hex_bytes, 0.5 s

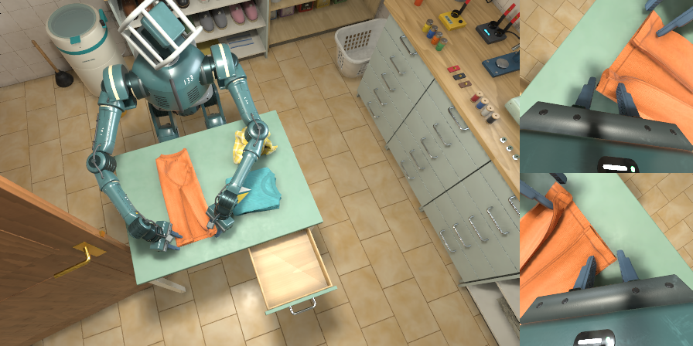R -333 1365 287, 47 88 -6, -11 -1 -99, 38. L -188 1365 337, -34 88 -33, -70 0 72, 38. Base. Camera 2184, 0 92 40, 100 0 0

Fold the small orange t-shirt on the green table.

8017EB8057F67F57FBB0080080B7F8801801801ACF800800800
